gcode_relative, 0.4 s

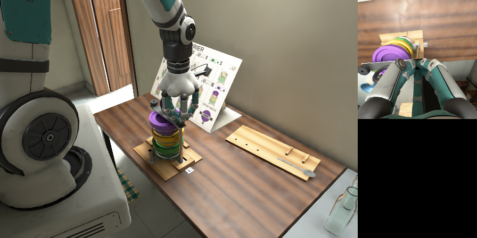R 404 194 958, 0 -1 -100, -74 -68 1, 10, tips 0 -14 147, 12 -4 147, 8 10 147, -7 10 147, -12 -4 147. Base. Camera 132 -368 1384, 35 74 -57, 89 -45 -3

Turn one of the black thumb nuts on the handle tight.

G91 G1 X-0.2 Y-0.2 Z4.2 A0.3 B-0.4 C33.8 S32.7
M100 (thumb) 0.0 -8.2 0.2
M100 (index) 7.8 -2.9 -0.2
M100 (middle) 4.8 6.8 -0.1
M100 (ring) -4.7 7.4 -0.1
M100 (little) -8.5 -2.3 -0.1
